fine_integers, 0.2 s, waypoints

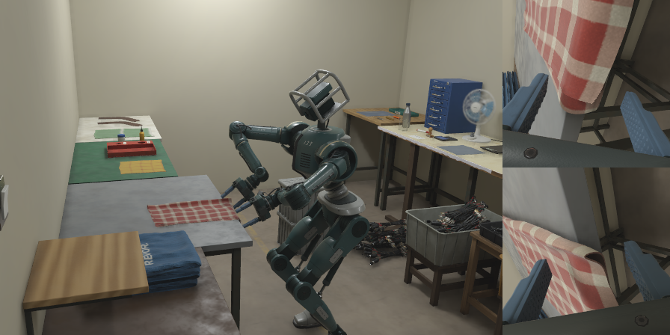R 455 -84 803, 80 1 -61, -61 1 -80, 73. L 443 103 795, 90 -2 -43, -43 0 -90, 73. Base. Camera 1032 2000 1639, -30 -91 -29, -95 31 2
45473,-8386,80286,-16632,16705,-8128,7287,44348,10328,79460,-15159,15420,-9826,7289,0,0,0

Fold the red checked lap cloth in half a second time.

46013,-8468,80654,-16306,16350,-8506,6782,45130,10323,79790,-14449,14707,-10427,7087,12,-4,1
